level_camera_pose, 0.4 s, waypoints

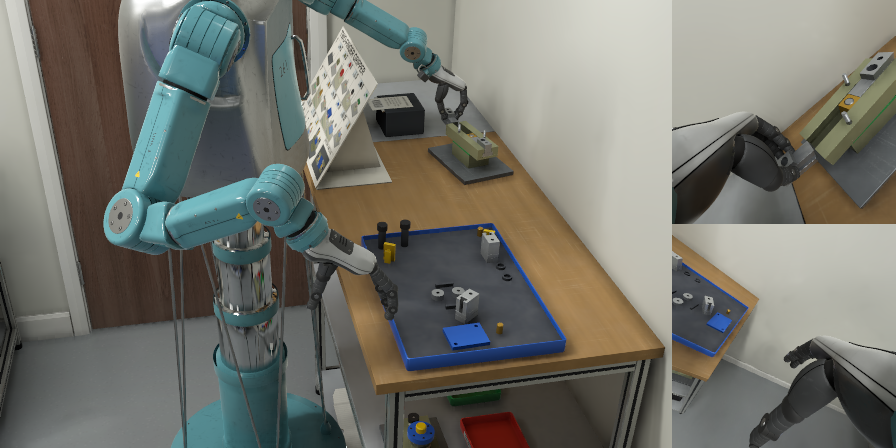R 15 795 1069, 0 100 0, 99 0 -12, 96, tips 15 -12 123, 21 106 124, 4 106 125. L 292 950 2116, -1 100 1, -97 0 -24, 14, tips 15 -33 124, 24 -61 125, 6 -62 126. Base. Camera 1888, 0 52 85, 100 1 0
R504699517500600500599500488096t500500500i500500500m500500500 L573738779499600501403500476014t500500500i500500500m500500500 B500500500

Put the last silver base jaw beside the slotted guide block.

L574737779499600501403500475000t501486496i499507498m500507497
